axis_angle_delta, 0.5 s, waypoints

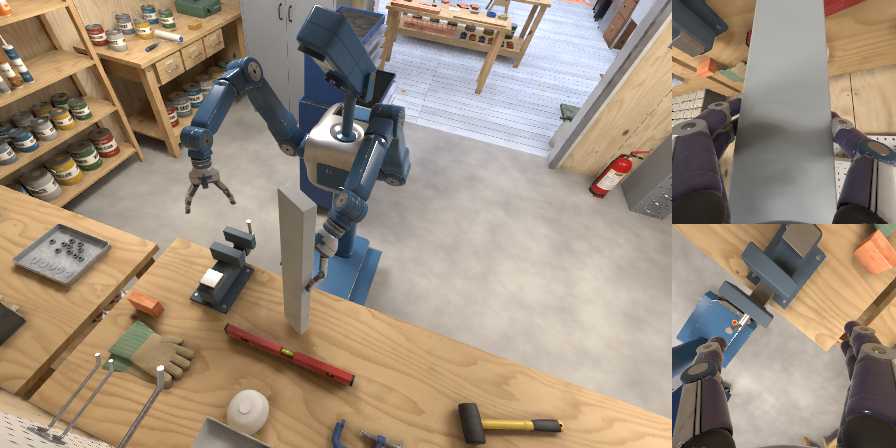R 531 -331 275, 21 9 -97, 67 -74 7, 126, tips 0 -75 146, 12 74 147, -12 74 147. L 699 77 332, 67 -36 -65, 48 88 -1, 84, tips 0 52 145, 12 -49 147, -12 -49 147. Camera 1133 288 1098, -63 -17 -75, -34 94 7

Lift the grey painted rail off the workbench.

right position: -0.1 0.0 0.1; rotation: -0.02 -1.00 -0.03 0.1
left position: 0.1 -0.2 -1.8; rotation: 0.40 0.31 0.86 1.7; gripper: 6.9; thumb: 0.0 -3.5 -0.5; index: 0.0 3.0 -0.4; middle: 0.0 3.0 -0.4
